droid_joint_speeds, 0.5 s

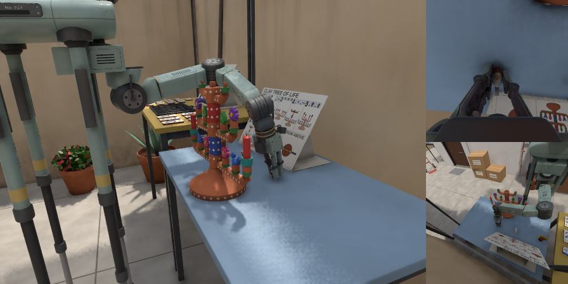R joints -13 102 104 108 99 79 -111, 667 -282 27, 29 8 -96, -25 97 0, 20. Torso joints 617. Base. Camera 184 -1040 408, 31 91 -29, 94 -34 -5

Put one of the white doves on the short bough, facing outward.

[-0.14, 0.19, -0.27, 0.10, -0.23, 0.08, 0.32, 0.92, 0.000, 0.000, 0.000, 0.000]
